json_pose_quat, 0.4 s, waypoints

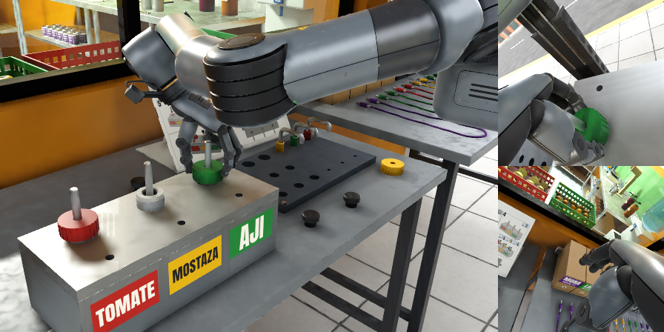R 433 -396 466, -1 0 -100, 90 -43 -1, 96, tips 17 -13 122, 29 106 123, 6 107 125, -18 107 121. L 463 271 150, -2 -2 -100, 90 44 -2, 47, tips 23 -13 124, 26 -78 125, 6 -75 124, -14 -43 57. Base. Camera -67 907 543, 51 -74 -43, -81 -58 3
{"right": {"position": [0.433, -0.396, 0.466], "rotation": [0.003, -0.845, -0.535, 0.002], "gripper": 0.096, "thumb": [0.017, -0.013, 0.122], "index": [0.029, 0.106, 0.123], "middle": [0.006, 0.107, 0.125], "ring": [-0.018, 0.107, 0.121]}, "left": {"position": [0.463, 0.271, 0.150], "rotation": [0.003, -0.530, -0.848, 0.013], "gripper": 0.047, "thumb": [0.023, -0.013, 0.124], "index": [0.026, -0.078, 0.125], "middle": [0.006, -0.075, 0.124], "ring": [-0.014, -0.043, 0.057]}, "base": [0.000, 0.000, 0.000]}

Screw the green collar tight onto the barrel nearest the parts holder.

{"right": {"position": [0.433, -0.395, 0.466]}, "left": {"position": [0.460, 0.273, 0.149], "rotation": [0.005, -0.556, -0.831, 0.008], "gripper": 0.032, "thumb": [0.016, -0.048, 0.115], "index": [0.026, -0.062, 0.122], "middle": [0.006, -0.063, 0.120], "ring": [-0.013, -0.043, 0.057]}, "base": [0.000, 0.000, 0.001]}
